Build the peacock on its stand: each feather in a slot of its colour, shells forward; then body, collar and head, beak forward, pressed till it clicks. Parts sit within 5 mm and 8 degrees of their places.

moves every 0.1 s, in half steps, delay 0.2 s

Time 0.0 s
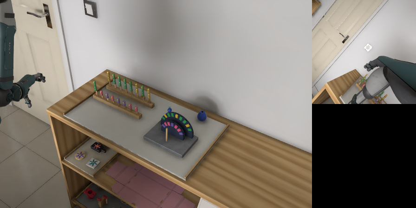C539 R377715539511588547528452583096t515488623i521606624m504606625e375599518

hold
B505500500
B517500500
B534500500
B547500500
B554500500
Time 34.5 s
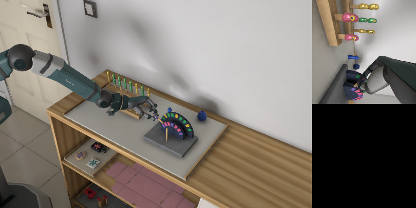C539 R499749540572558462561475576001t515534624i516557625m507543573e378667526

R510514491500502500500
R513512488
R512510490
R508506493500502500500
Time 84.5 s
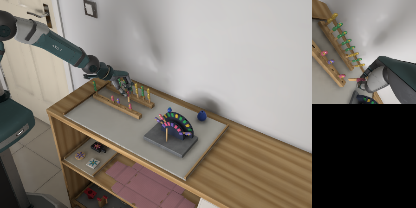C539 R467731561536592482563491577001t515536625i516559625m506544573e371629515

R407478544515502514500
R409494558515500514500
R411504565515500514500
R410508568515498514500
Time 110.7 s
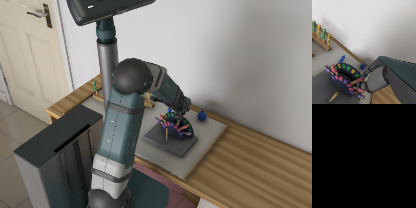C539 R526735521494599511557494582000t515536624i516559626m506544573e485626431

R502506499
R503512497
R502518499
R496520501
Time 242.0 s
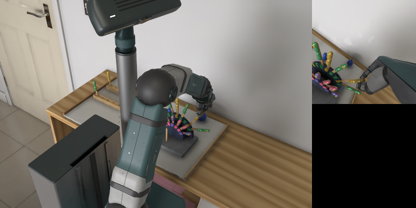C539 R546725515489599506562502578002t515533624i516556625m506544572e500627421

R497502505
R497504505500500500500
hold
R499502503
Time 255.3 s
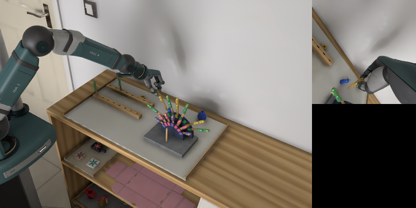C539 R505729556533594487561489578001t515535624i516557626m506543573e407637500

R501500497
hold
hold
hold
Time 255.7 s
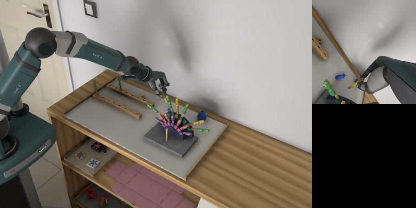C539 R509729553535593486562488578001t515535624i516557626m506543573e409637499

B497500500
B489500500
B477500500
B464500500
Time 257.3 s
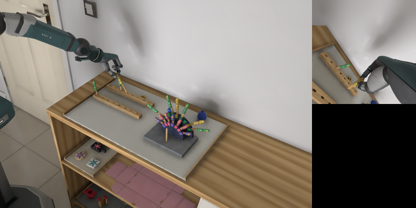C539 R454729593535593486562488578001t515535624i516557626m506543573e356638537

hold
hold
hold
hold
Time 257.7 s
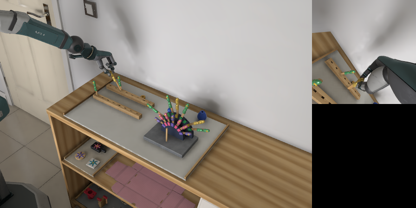C539 R448729596535593486562488578001t515535624i516557626m506543573e348638542

hold
hold
R512496479497500497500
R525492459494500494500
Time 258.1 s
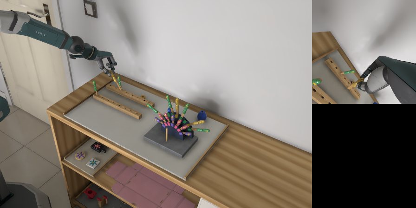C539 R449729596535593486562488578001t515535624i516557626m506543573e348638542

R540486433491502490500
R548484418490502488500
R554482410488502487500
R555480407485502486500
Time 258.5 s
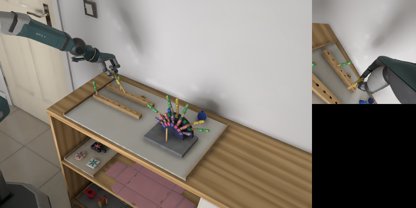C539 R455727587539590482562489578001t515535624i516557626m506543573e349637540

R555480407485502486500
R556482409486502488500
R561488414486502488500
R572496423484502488500
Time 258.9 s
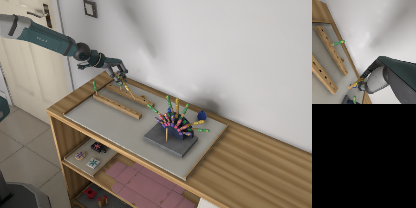C539 R466723568547584473562491578001t515535624i516557626m506543573e352637534

R586512446486500490500
R594524471489498493500
R586532486492498494500
R568532491494498494500
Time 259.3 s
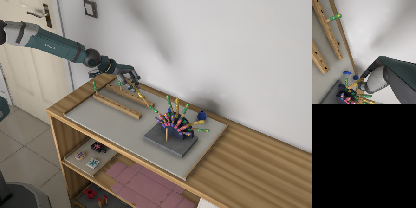C539 R481723555553577465561494579001t515535624i516557626m506543573e359643530

R542524493
R520516496
R506508498499500498500
hold
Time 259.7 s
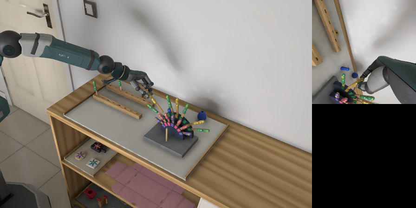C539 R494728553555574462561496579001t515535624i516557626m506543573e369655530

R500500500
hold
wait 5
R504500499
R506502498
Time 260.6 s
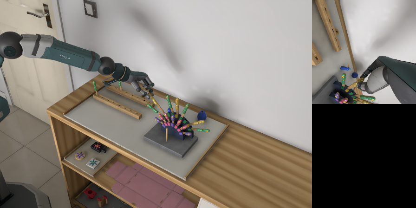C539 R494729552556574462560495580001t515535624i516557626m506543573e370656530

R508504498
R506502498
R504502499
R504504499
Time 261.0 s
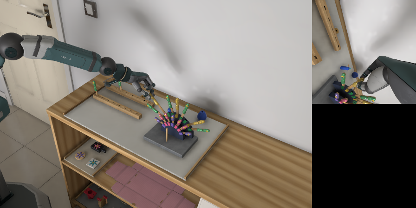C539 R496730552556574462561495579001t515535624i516557626m506543573e370657530

hold
hold
hold
hold
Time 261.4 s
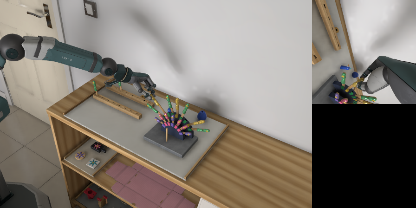C539 R496730552556574462561496579001t515535624i516557626m506543573e371659530

hold
R503504497
R506510494500502500500
R510514491
R510514493
R508512493
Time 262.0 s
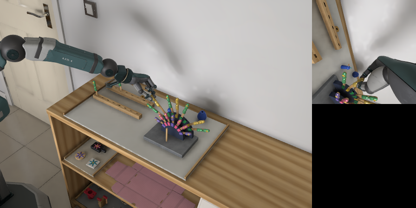C539 R497732551555574461561496579001t515535624i516557626m506543573e372660530

R505510496
R503504497t500501500i500499500
Rt500499500i500501500
R500500500t500496500i500503500
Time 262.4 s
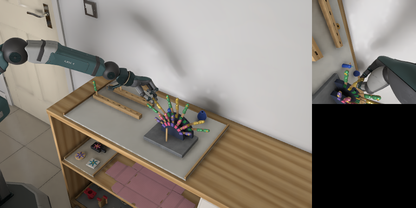C539 R499734550555574461562496579001t515535624i516557626m506543573e373662530

Rt500494500i499506500
Rt500493500i499508500m500500501
Rt500497500i499506500
hold
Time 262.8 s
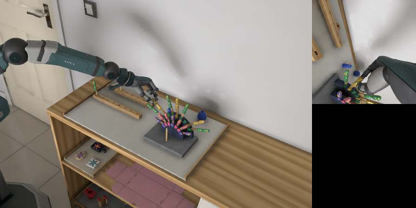C539 R499734550555574461562496579007t515530624i516561626m506543573e373662530

hold
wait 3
R491490505
R481480512
R463472524503498501500
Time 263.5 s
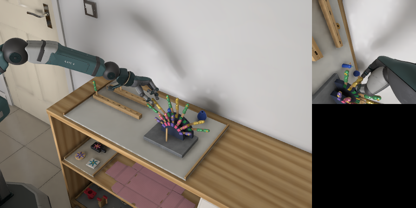C539 R499734550555574461562496579011t515528624i515565626m506543574e373662530

R447476533504498505500t500499500
R432486544507498510500
R420500554510500513500i500501500
R417508555512500513500
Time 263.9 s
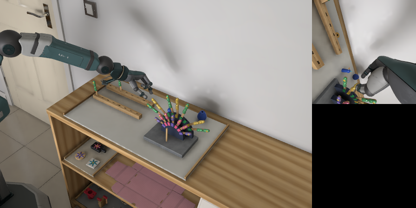C539 R490729556554576464560495580011t515528624i515565626m506543574e369655531

R415510558511500515500t500499500
R415508558511500515500i500501500
R415508558511500515500t500499500i500501500
R415510558511500515500
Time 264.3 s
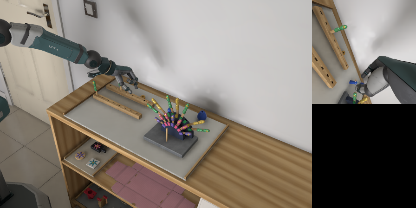C539 R473731568547583470561494579012t515527624i515566626m506543574e361646534

R415510558509500516500t500499500i500502500
R415510558509500516500
R415508558507500517500t501498500
R416508560507498517500
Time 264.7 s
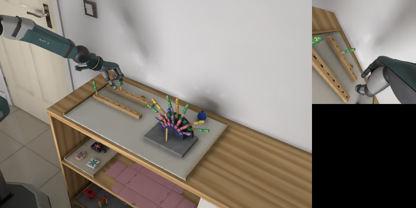C539 R455733579538589476561495579014t515527624i515567626m506543574e353639537

R416510560507498517500i500501500
R414510560507498517500t500499500
R419512557505498515500
R442524541504498511500
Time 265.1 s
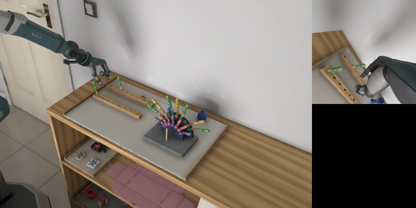C539 R438735591528594481561498579016t516525624i515568626m506543574e346635540

R467534523
R487534510501500504500
R495524504
R500512500
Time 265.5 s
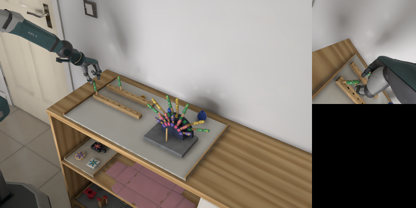C539 R428741598522596484560500580016t515525624i515569626m506543574e343634543

R500504500
hold
R500500500
hold
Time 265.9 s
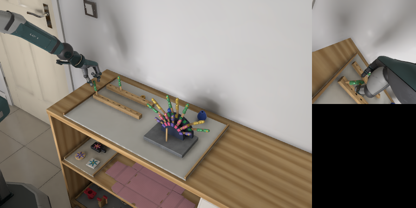C539 R427743599521596484561500580016t515525624i515569626m506543574e344636544

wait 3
R500498500t500505500i500494500
hold
Rt500505500i500494500
Rt499505500i500494500
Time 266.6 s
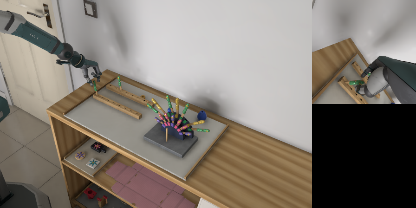C539 R428743599521596484561500580013t515526624i515566626m506543574e344636545

Ri500494500
Rt500504500i501494500
Rt500505500i501493500
Rt500505500i501493500
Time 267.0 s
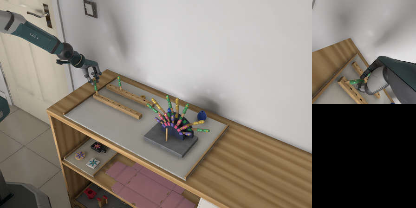C539 R427743599521596484561500580004t515532624i516559626m506543574e344636545

Rt500501499i500496499
Ri500497498
R501500497i500499499m500500499
R501492497i500501499
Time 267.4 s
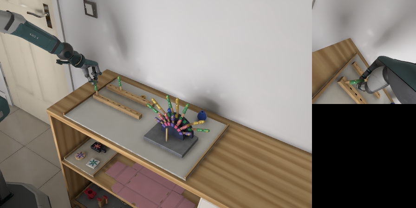C539 R427743599521596484561500580001t515533625i516554626m506543574e344636544

R500484500i500502499
R498480501
R500480500
hold
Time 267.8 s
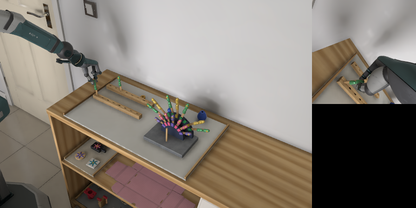C539 R428741598521596484561500580002t515531624i516554626m506543573e344635544

Ri500499500
R500500500
Rm500500499
hold
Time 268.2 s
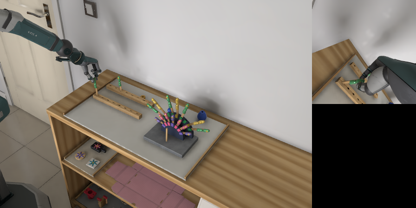C539 R428739598521596484561500580002t515533624i516556625m506543573e343634543

hold
R499486498
R501472497
R513456488499500496500
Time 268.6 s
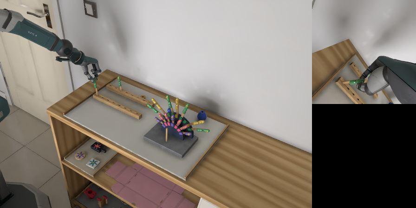C539 R428739599521596484561500580002t515533624i516556626m506543572e343634543

R528448475498500494500
R546452454495500491500
R563458439494500487500
R573464431493500485500
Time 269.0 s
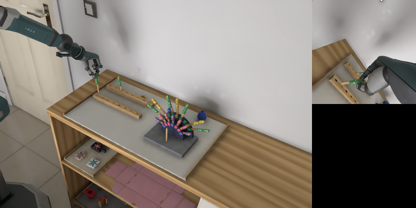C539 R431730595524595483561499580002t515533624i516556626m506543572e341632541

R575466431491500484500
R575464431491500484500
R574464429489500485500
R572464429489500485500
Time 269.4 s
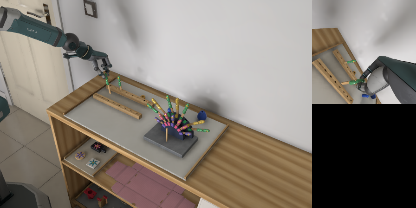C539 R446722582534591477561498580002t515533624i516556626m506543572e343632536

R572464429489500485500
R573464431489500485500
R575466431487500485500
R575468431487500485500
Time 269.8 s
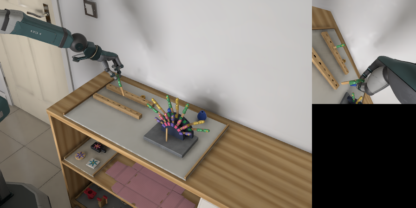C539 R461714567543585470560498580002t515533624i516556626m506543572e347633532

R577472432487500485500
R585488442486498488500
R591508455486498488500
R594532473488496489500
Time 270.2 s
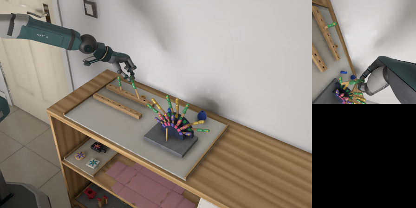C539 R477708554551578463560499580002t515533624i516556626m506543572e353637529

R589546485491496490500
R577552491493496492500
R559548494494498494500
R534534496496498495500
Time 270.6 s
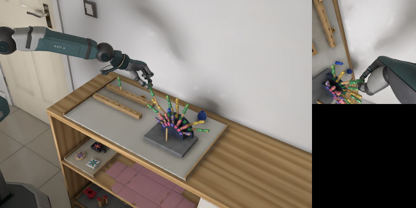C539 R496714548556571458558502581002t515533624i516556626m506543572e366651528

R516520497
R504508499
R500504500
hold
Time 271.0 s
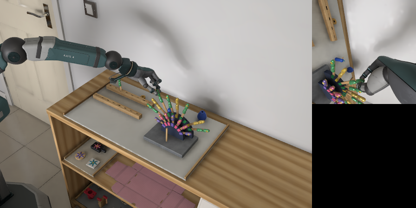C539 R503721547558569457557503582002t515533624i516556626m506543572e373661529

hold
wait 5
R504498501
R509498501
R509500501
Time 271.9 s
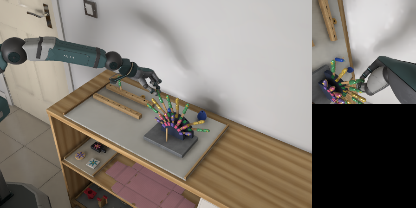C539 R503721547559569457557502582002t515533624i516556626m506543572e373661529

R504504501
R503504501
R504504501
R504504501
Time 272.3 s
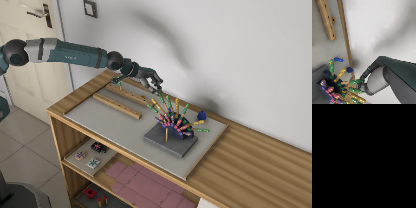C539 R504721547559569457557502582002t515533624i516556626m506543572e374663529

R502504499
hold
hold
hold
